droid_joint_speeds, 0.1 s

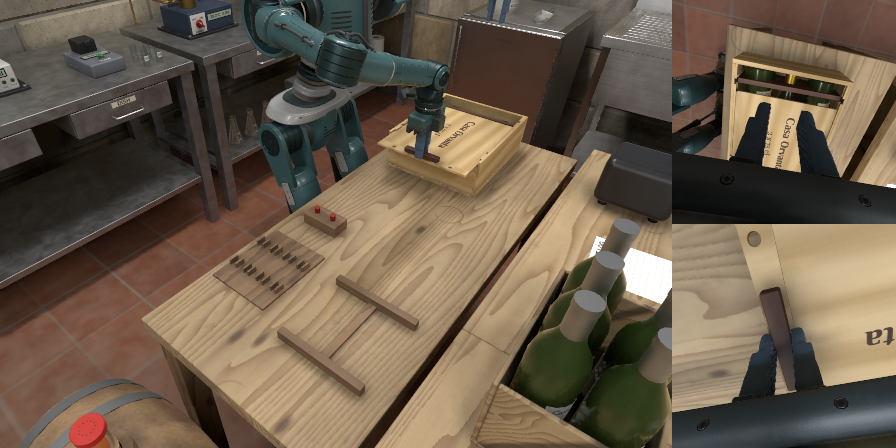R joints 91 22 -109 105 -94 71 83, 394 -46 920, -1 1 -100, -2 100 1, 16. L joints 106 76 -80 114 -75 112 131, 359 359 1166, -1 0 -100, 100 -1 -1, 26. Torso joints 453. Base. Camera 891 -1002 1537, -49 60 -63, 77 64 0

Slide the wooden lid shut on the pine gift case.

[-0.02, -0.23, 0.06, -0.15, 0.05, 0.05, 0.07, 1.00, 0.00, 0.01, 0.00, -0.01, -0.01, 0.00, -0.02, 0.76, 0.000, 0.000, 0.000, 0.00]
